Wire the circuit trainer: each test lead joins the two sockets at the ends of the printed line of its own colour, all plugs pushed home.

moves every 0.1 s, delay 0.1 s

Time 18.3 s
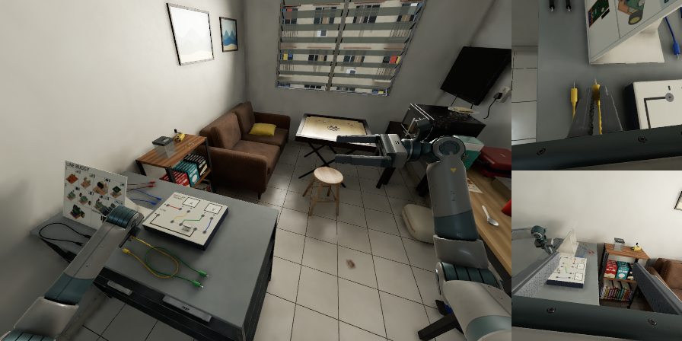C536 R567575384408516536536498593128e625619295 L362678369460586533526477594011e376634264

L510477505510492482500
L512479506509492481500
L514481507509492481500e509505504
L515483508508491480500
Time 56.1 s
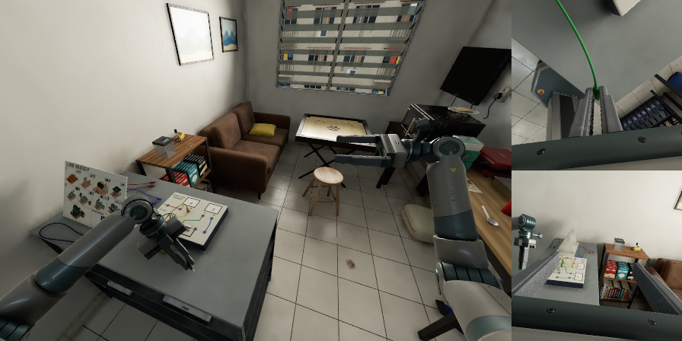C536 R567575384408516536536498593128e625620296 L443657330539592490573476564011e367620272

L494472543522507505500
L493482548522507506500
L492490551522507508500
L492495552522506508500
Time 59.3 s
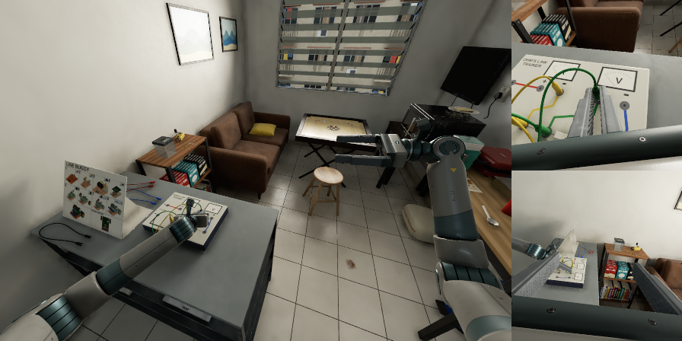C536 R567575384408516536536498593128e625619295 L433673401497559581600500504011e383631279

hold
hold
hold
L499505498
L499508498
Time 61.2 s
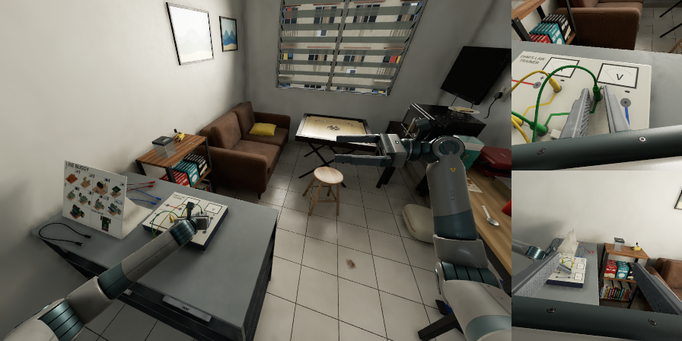C536 R567575384408516536536498593128e625619295 L434676400497558582600499504024e384633277

L499499498
hold
L499500499
hold
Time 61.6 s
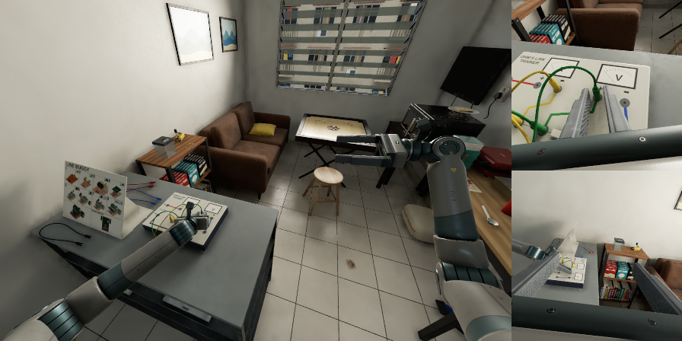C536 R567575384408516536536498593128e625619295 L433676401497558582600499504024e384633277

hold
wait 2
L500493491500500500504
L500486483
L500473474
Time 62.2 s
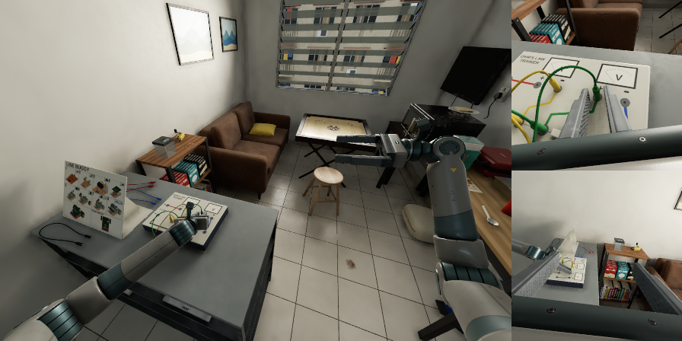C536 R567575384408516536536498593128e624619295 L434675399497558582600499504028e383633276

L500463470
L500453472
L500448477
L500446479
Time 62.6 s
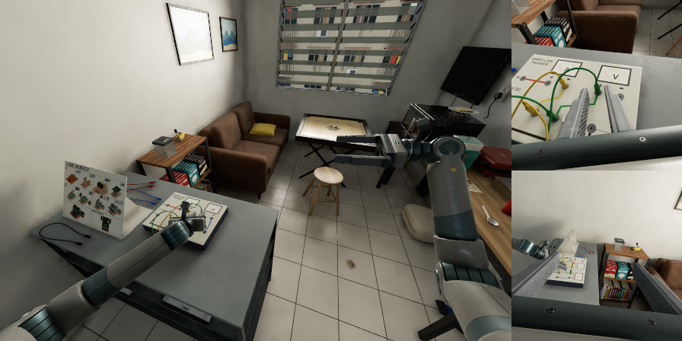C536 R567575384408516536536498593128e625619296 L434662390497558582600499504028e376629273

L501449477
L500457478
L500468480
L499481487
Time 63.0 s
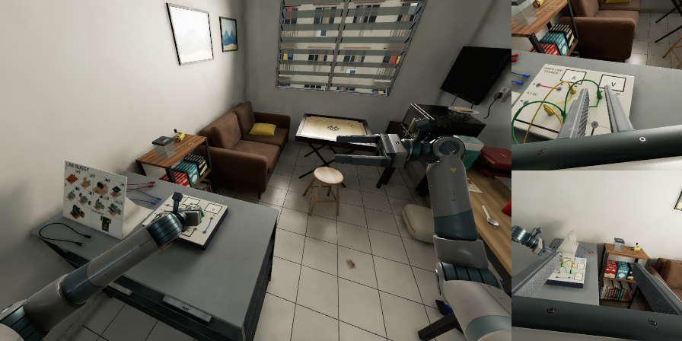C536 R567575384408516536536498593128e624619295 L434647383497558582600499504028e372624274

hold
L500497498
hold
hold
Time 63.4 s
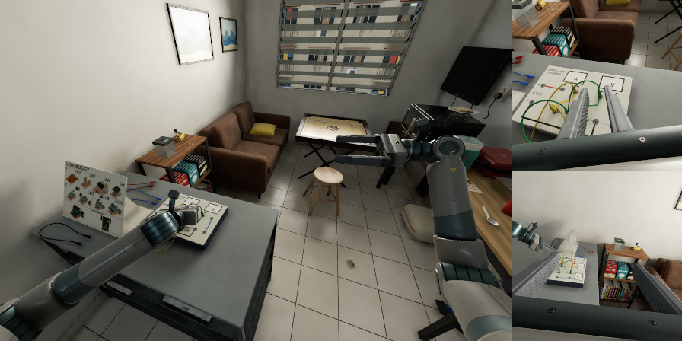C536 R567575384408516536536498593128e625619296 L434643380497558582600499504028e370623274

hold
B501505500
B503513500
B505523499
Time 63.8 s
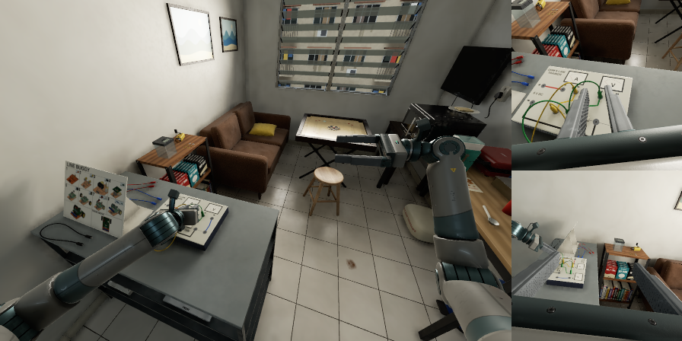C536 R566576384408516536536498593128e623619296 L434642380497558582600499504028e369623274

B507532499
B508541499
B510548499
B511554499
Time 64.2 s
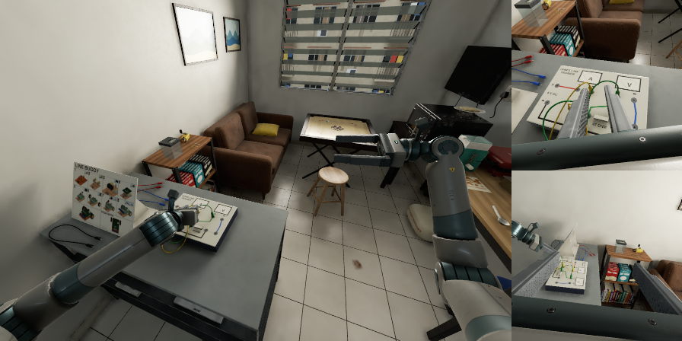C536 R566575384408516536536498593128e624619296 L433643380497558582600499504028e370623274

B512559498
B513563498
B514565498
B514566499
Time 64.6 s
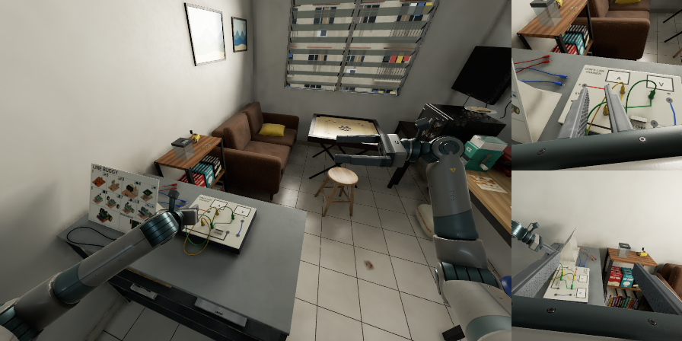C536 R566575384408516536536498593128e628619295 L434642380497558582600499504028e374623274

B514566499
B514565498
B513562498
B512558499
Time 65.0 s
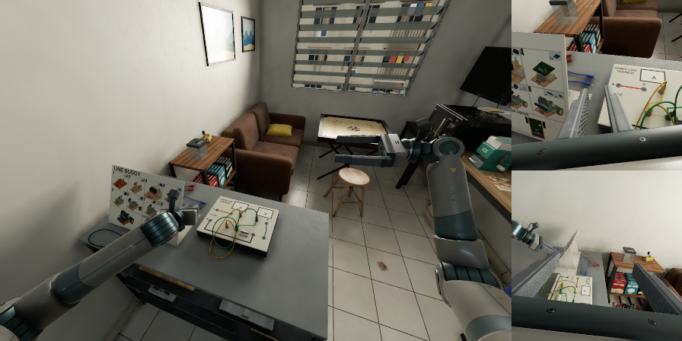C536 R567575384408517536536498593128e625619295 L434643380497558582600499504028e371623274

B511552499
B509546499
B508538499
B506530499
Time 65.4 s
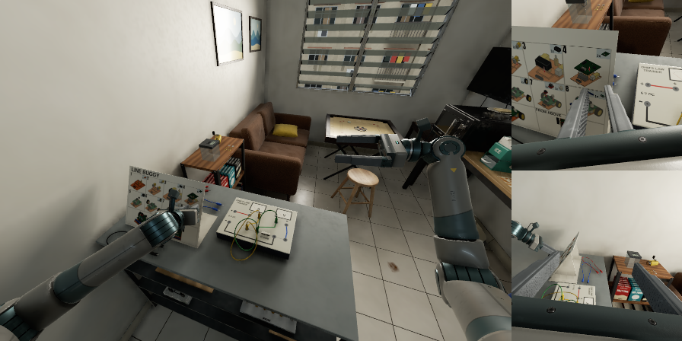C536 R567575384408517536536498593128e626619295 L435643380498558582600498504028e372623274

B504521499
B502511500
hold
hold
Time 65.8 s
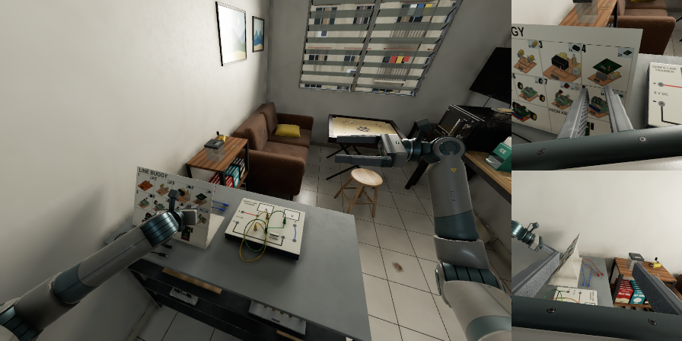C536 R567575384408517536536498593128e626619295 L435643380498558582600498504028e372623274

hold
hold
hold
hold
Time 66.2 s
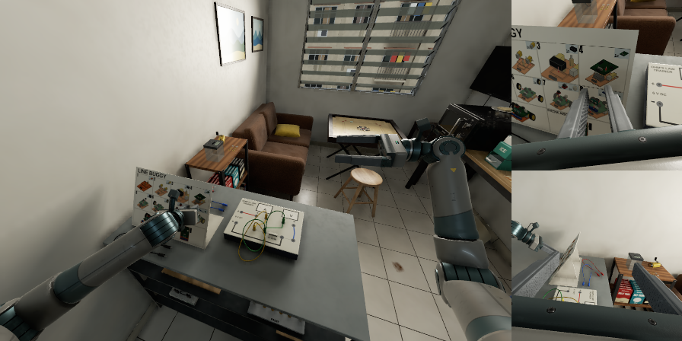C536 R567575384408516536536498593128e624619295 L434643380497558582600499504028e370623274

hold
hold
hold
L497501498498499496500
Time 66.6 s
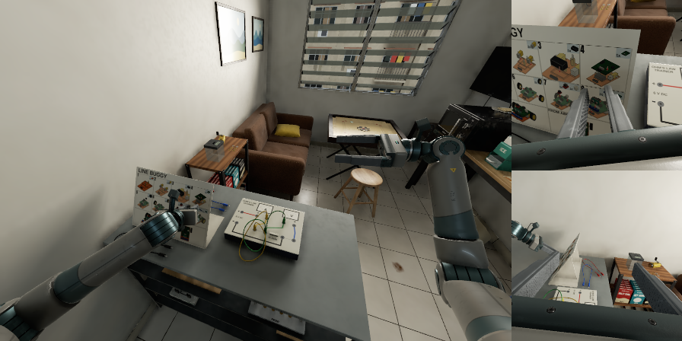C536 R567575384408516536536498593128e625619296 L434643380497558582600499504028e371623274

L493504497496498492500
L488507495493497487500
L486510494490496484500
L484511493488495482500
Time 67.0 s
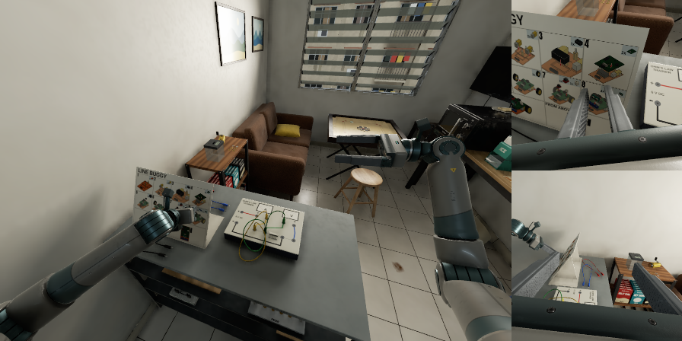C536 R567575384408516536536498593128e625619295 L432644379502562578599489507028e369622272

L484512493487494482500
L483512492487494482500
L484512493487493482500
L483512493486493483500
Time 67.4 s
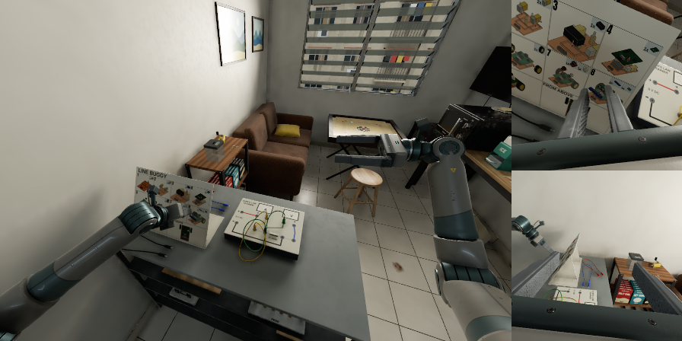C536 R567575384408516536536498593128e625619295 L426649377511572568594469517028e364619269

L484512493486493484500
L483511493485492484500
L484511492485492485500
L484511492484491485500
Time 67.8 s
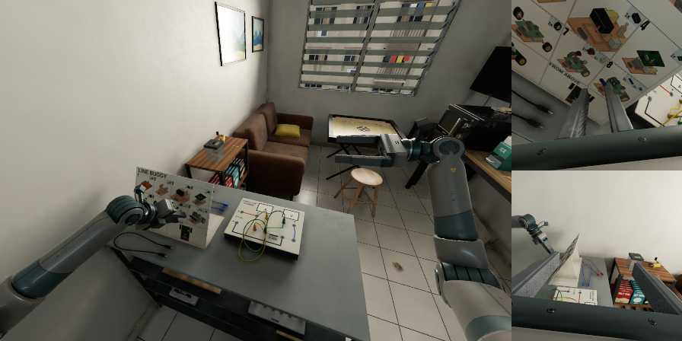C536 R567575384408516536536498593128e625619295 L421653375521580556583455532028e361616267

L484512492484491486500e501499503
L484512493484491487500
L484512493484491487500
L484512493483491488500
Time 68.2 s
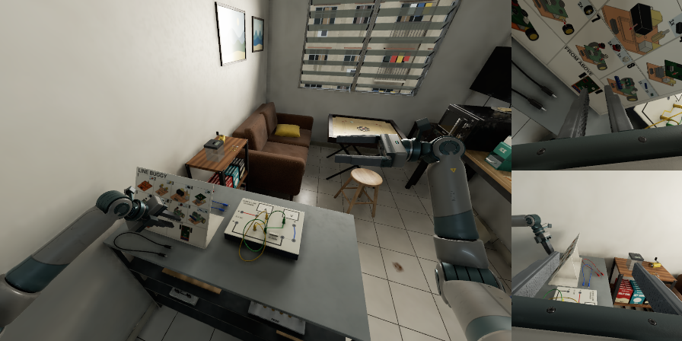C536 R567575384408516536536498593128e625619295 L414659373531586541569450552028e360615267

L484512493482491489500
L485512493482491490500
L485512493482490490500
L485513493482490491500
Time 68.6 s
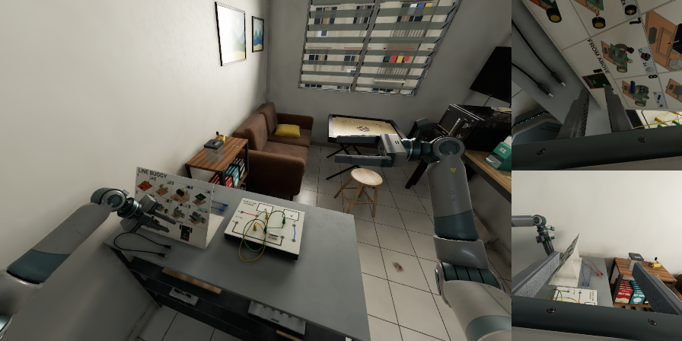C536 R567575384408517536536498593128e625619295 L409663370540588526555455570028e362614271

L485513493481490492500
L486514493481490492500
L486515493480490493500
L487515493480491494500
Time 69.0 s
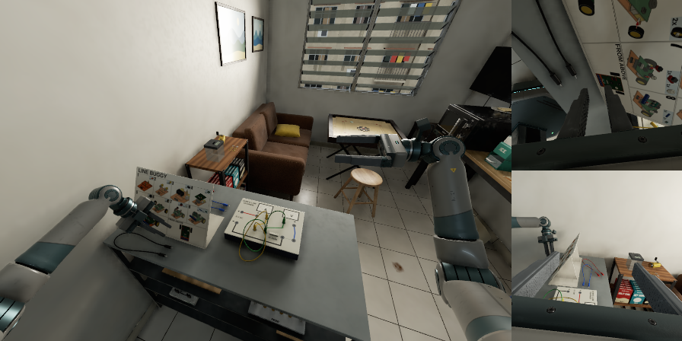C536 R567575384408517536536498593128e625619295 L404668368547588510542468585028e365613276

L488515493480491495500
L490516494480491496500
L492516494480491497500
L495515495482492497500
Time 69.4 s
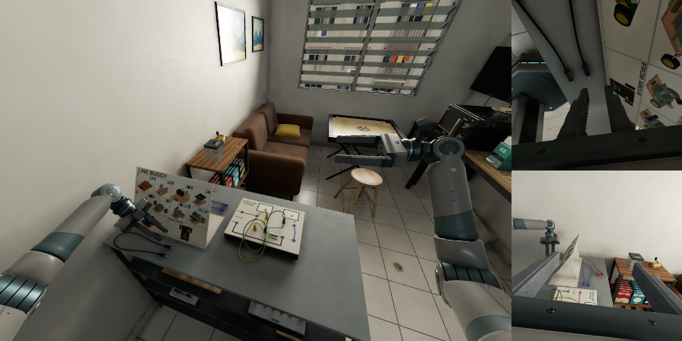C536 R567575384408517536536498593128e625619295 L400674367551586496532485594028e369612283

L497511496486494498500
L499506497
hold
L500500498499499501500
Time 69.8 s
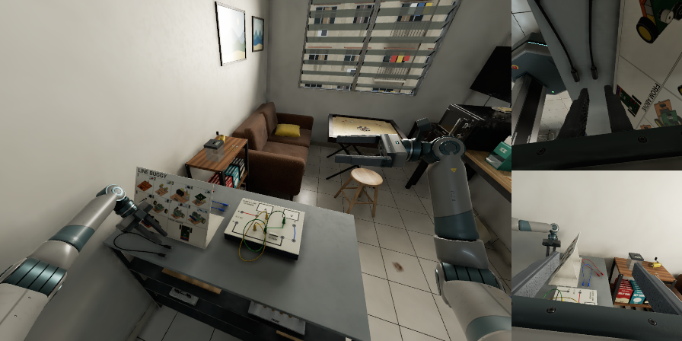C536 R567575384408517536536498593128e625619295 L399678366554583486525500597028e375611290

hold
hold
L501509499
L502518499
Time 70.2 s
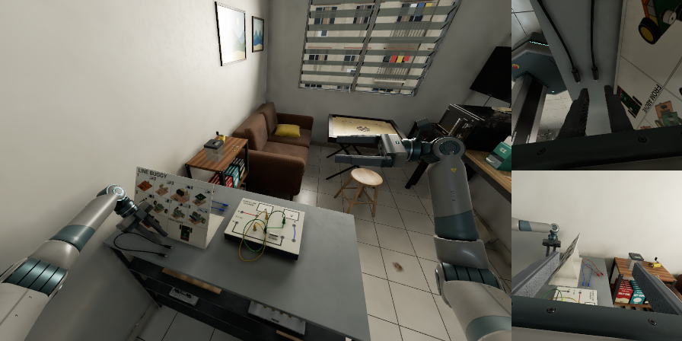C536 R567575384408517536536498593128e625619295 L399678366554583486524500597028e375611291

L502525498
L502525498
L501522498
L500517498
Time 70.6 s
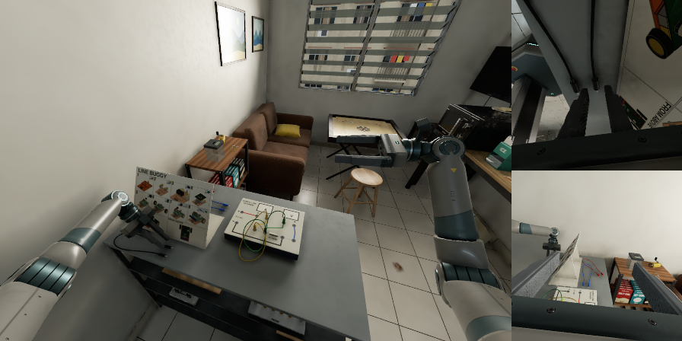C536 R567575384408517536536498593128e625619295 L400686366554583486525500597028e378613292

L500512498
L501508499
L500504499
L500501499
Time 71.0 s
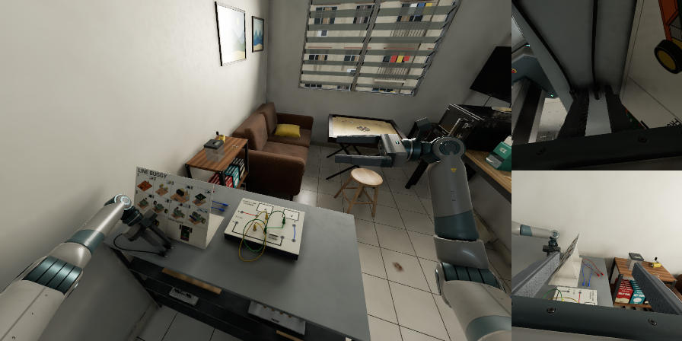C536 R567575384408516536536498593128e625619295 L400691366554583486525500597028e381614294

hold
hold
L500500499501500500472
hold
hold
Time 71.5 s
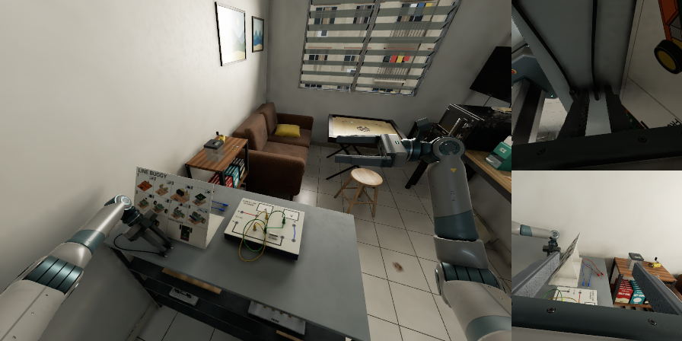C536 R567575384408516536536498593128e625619295 L400691366554583486525500597011e380614293

hold
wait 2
L500490499
L501477499501500500500
L500460499504502500500
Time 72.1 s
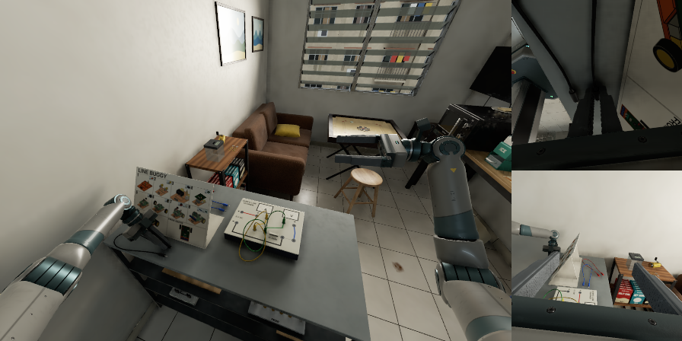C536 R567575384408516536536498593128e625619295 L400688366554583487525499597011e379614292

L501448498508503501500
L501442498513505502500
L502440497517507504500
L507441494519509504500e469489472
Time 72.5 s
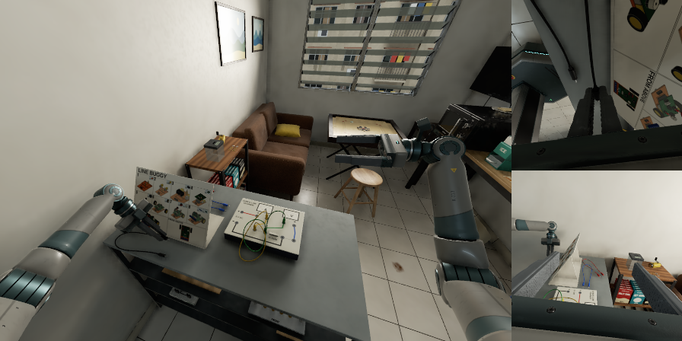C536 R567575384408516536536498593128e625619295 L401670366550586496530487594011e368612283

L514442492520509505500
L524449487520509506500
L534457482519509506500
L542468478519510507500
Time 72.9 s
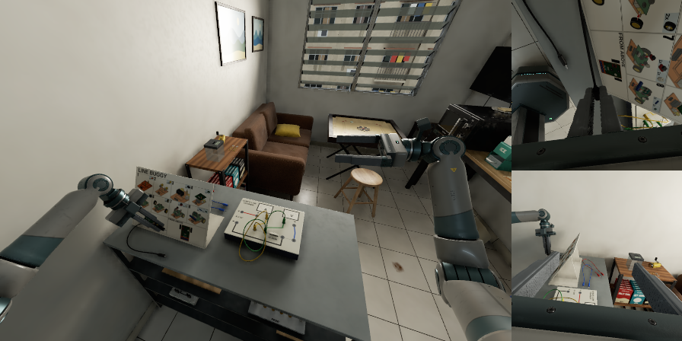C536 R567575384408516536536498593128e625619295 L407651362543589513542468585011e359609272

L548478475518510508500
L552487474518510509500
L554493473518509509500
L554497473518509510500
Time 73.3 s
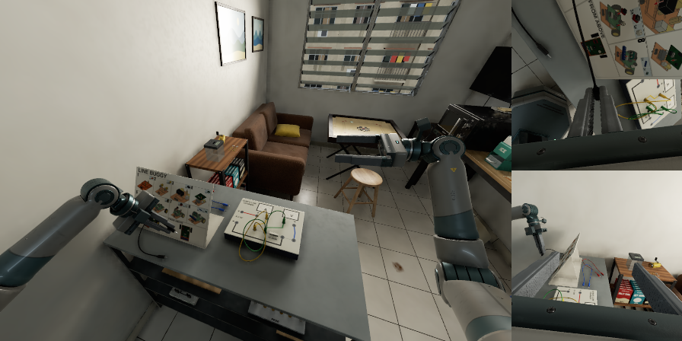C536 R567575384408516536536498593128e625619296 L422646355536590526554457573011e357610267

L555499475517509510500
L556499482517509511500
L557499491516509512500e535526524
L556498505516509513500
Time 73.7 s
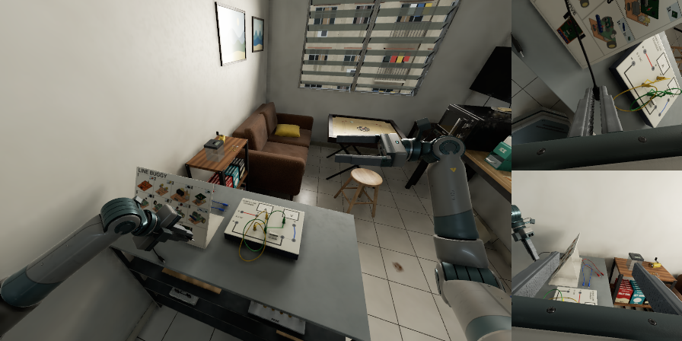C536 R567575384408516536536498593128e625619296 L442646348528587542567452556011e361616267

L553498518516508514500
L545499532516508515500
L538499541515507516500
L530499547514507516500
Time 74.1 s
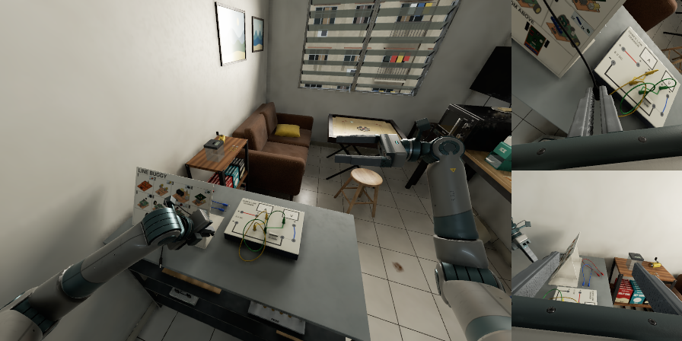C536 R567575384408516536536498593128e624619296 L461646357516581557582457538011e379624284

L527499550514507516500
L524503552514507517500
L522509551514507517500
L520519548513506518500
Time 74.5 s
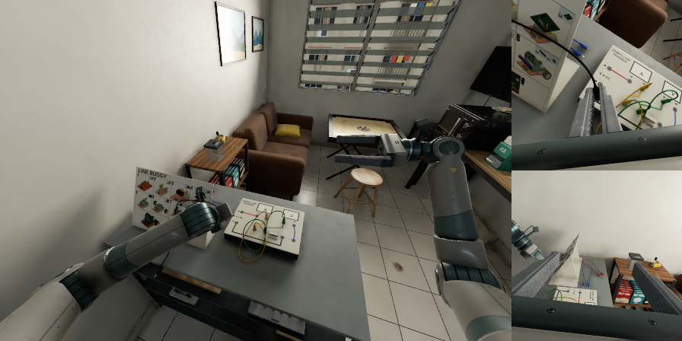C536 R567575384408516536536498593128e624619295 L469647373507574567591468527011e389623293

L518529542513506518500
L513540533513505519500
L509547523512505519500
L505545512509504516500
